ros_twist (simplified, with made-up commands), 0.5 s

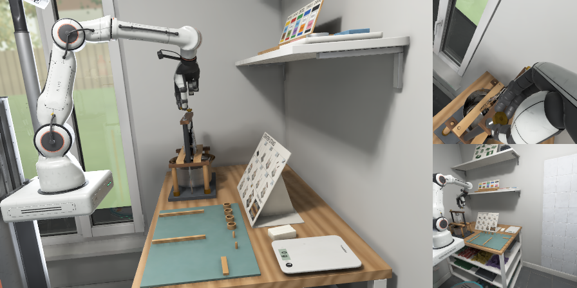R 503 261 428, -3 -1 -100, -20 98 0, 20, tips 22 43 177, 34 84 178, 9 84 178, -14 61 79, -31 59 72. Base. Camera 589 -1141 554, 3 98 -21, 100 -5 -8

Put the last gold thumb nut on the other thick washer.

twist: {linear: {x: 0.000, y: 0.014, z: -0.021}, angular: {x: -0.02, y: 0.00, z: 0.03}}
gripper: {position: 0.005}
thumb: {thumb_x: 0.000, thumb_y: 0.000, thumb_z: 0.000}
index: {index_x: 0.000, index_y: 0.000, index_z: 0.000}
middle: {middle_x: 0.000, middle_y: 0.000, middle_z: 0.000}
ring: {ring_x: 0.000, ring_y: 0.000, ring_z: 0.000}
little: {little_x: 0.000, little_y: 0.000, little_z: 0.000}
cmd_vel: {linear: {x: 0.000, y: 0.000}, angular: {z: 0.000}}
